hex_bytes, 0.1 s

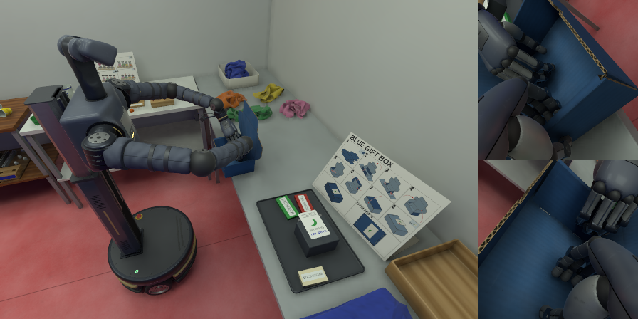R -17 850 947, 3 100 1, -24 -1 97, 40, tips 16 18 124, 20 71 125, 4 73 125, -13 74 122, -27 77 109. L -58 827 1089, 26 95 18, -34 -9 94, 22, tips 16 -31 122, 21 -66 123, 4 -70 123, -13 -76 122, -27 -78 109. Base. Camera 867, -1 66 75, 100 2 0

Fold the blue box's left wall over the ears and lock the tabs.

8008008008008008009E880080080080080080080080080080080080080080080080D80C8297DE7FC806EFE7F481F8178017EE804800800800800811800802811800800800800
